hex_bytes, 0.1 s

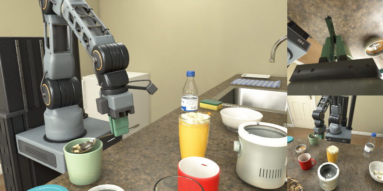R -66 229 568, 8 100 4, 51 -1 -86, 10. Camera 336, 0 24 97, 100 1 0

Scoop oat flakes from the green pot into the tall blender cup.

80B7FD81180275D800FF9
